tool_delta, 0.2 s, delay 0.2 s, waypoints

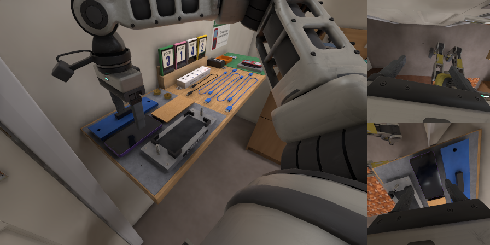R -135 229 292, 0 100 0, -74 0 68, 79. L -343 83 -136, 0 100 0, 75 0 67, 110. Base. Head -42 41. Camera 305, 0 65 76, 100 0 0

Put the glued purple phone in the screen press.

R499500530500500492501 L500500500 B500500500 E504499
